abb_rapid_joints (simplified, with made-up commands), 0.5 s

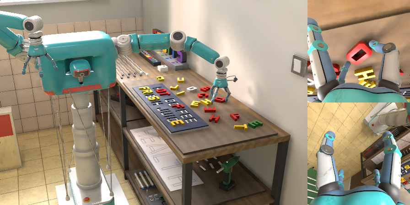R joints 141 70 -111 113 -47 82 147, 359 -217 323, 0 0 -100, 0 100 0, 126, tips 0 -73 123, 72 0 123, 0 72 123, -72 0 123. L joints 62 89 -96 48 -55 68 -1, 364 749 33, 0 -1 -100, 82 57 0, 68, tips 0 40 123, 96 0 108, 0 -41 123, -96 0 108. Torso joints 440. Base. Camera 2037 -256 844, -86 31 -40, 34 94 -2
T_ROB_R: MoveAbsJ [141.0,70.1,-111.5,113.4,-47.0,82.3,147.2], v10, fine, tool0;
T_ROB_R: g_MoveTo 126.1;
T_ROB_R: Set_thumb [0.0,-72.6,123.2];
T_ROB_R: Set_index [72.4,0.0,123.3];
T_ROB_R: Set_middle [0.0,72.4,123.3];
T_ROB_R: Set_ring [-72.4,0.0,123.3];
T_ROB_L: MoveAbsJ [61.9,88.7,-96.3,47.6,-55.4,67.8,-0.8], v10, fine, tool0;
T_ROB_L: g_MoveTo 67.6;
T_ROB_L: Set_thumb [0.0,40.4,123.5];
T_ROB_L: Set_index [96.5,0.0,108.4];
T_ROB_L: Set_middle [0.0,-40.6,123.2];
T_ROB_L: Set_ring [-96.3,0.0,108.5];
Set_torso [440.4];
Set_base [0.0,0.0,0.0];

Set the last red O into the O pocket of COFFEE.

T_ROB_L: MoveAbsJ [61.6,88.4,-96.2,47.3,-55.2,67.6,-0.9], v10, fine, tool0;
T_ROB_L: g_MoveTo 64.6;
T_ROB_L: Set_thumb [0.0,37.0,123.5];
T_ROB_L: Set_index [97.4,0.0,107.4];
T_ROB_L: Set_middle [0.0,-36.7,123.2];
T_ROB_L: Set_ring [-97.2,0.0,107.5];
Set_base [-0.1,0.0,0.0];
